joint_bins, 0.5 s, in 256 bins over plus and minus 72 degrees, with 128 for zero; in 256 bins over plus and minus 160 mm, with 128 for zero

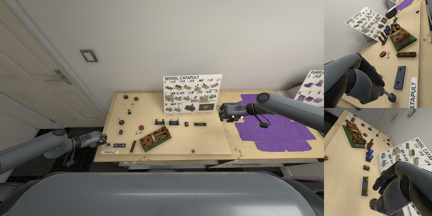R joints 7 92 -34 106 124 -42 -72, 432 -391 183, 1 0 -100, 42 91 0, 19, tips 17 29 124, 25 64 125, 6 65 125, -13 40 67. L joints -29 85 -18 111 140 -23 -93, 322 364 96, 11 -14 -98, -63 75 -18, 0, tips 17 -40 123, 24 -52 124, 6 -54 124, -13 -40 64. Torso joints 870. Base. Head 0 56. Camera 121 0 773, 56 0 -83, 0 -100 0

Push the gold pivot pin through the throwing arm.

128 128 128 128 128 128 128 49 128 128 128 128 128 128 128 128 128 128 128 128 127 129 129 129 129 128 128 0 127 129 128 128 127 128 128 127 128 128 127 126 128 128 128 128 128 128
